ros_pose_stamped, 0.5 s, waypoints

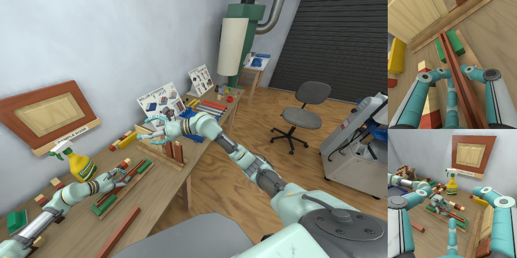R 541 5 354, 38 89 -23, 77 -45 -46, 89, tips 0 -53 146, 45 26 146, -45 26 147. L 595 188 51, 51 -62 -60, -78 -62 -1, 11, tips 0 25 146, 6 -5 143, -6 -5 144. Base. Head -21 40. Camera 105 -29 709, 71 -27 -64, -36 -93 0
right_pose: {position: {x: 0.5415, y: 0.0054, z: 0.3538}, orientation: {x: -0.741, y: -0.260, z: -0.418, w: 0.456}}
right_gripper: {position: 0.0892}
right_thumb: {thumb_x: 0.0000, thumb_y: -0.0531, thumb_z: 0.1463}
right_index: {index_x: 0.0452, index_y: 0.0259, index_z: 0.1465}
right_middle: {middle_x: -0.0454, middle_y: 0.0265, middle_z: 0.1467}
left_pose: {position: {x: 0.5953, y: 0.1884, z: 0.0505}, orientation: {x: 0.804, y: -0.390, z: 0.408, w: 0.189}}
left_gripper: {position: 0.0108}
left_thumb: {thumb_x: 0.0000, thumb_y: 0.0248, thumb_z: 0.1456}
left_index: {index_x: 0.0061, index_y: -0.0049, index_z: 0.1433}
left_middle: {middle_x: -0.0060, middle_y: -0.0047, middle_z: 0.1435}
base: {forward: 0.0000, left: 0.0000, turn_left: 0.000}
head: {pan: -0.366, tilt: 0.696}

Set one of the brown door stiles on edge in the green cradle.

right_pose: {position: {x: 0.5415, y: 0.0050, z: 0.3537}, orientation: {x: -0.741, y: -0.260, z: -0.418, w: 0.456}}
right_gripper: {position: 0.0621}
right_thumb: {thumb_x: 0.0000, thumb_y: -0.0384, thumb_z: 0.1464}
right_index: {index_x: 0.0333, index_y: 0.0189, index_z: 0.1465}
right_middle: {middle_x: -0.0334, middle_y: 0.0191, middle_z: 0.1467}
left_pose: {position: {x: 0.5953, y: 0.1885, z: 0.0497}, orientation: {x: 0.804, y: -0.390, z: 0.408, w: 0.187}}
left_gripper: {position: 0.0131}
left_thumb: {thumb_x: 0.0000, thumb_y: 0.0270, thumb_z: 0.1455}
left_index: {index_x: 0.0071, index_y: -0.0061, index_z: 0.1433}
left_middle: {middle_x: -0.0070, middle_y: -0.0059, middle_z: 0.1436}
base: {forward: 0.0000, left: -0.0001, turn_left: 0.000}
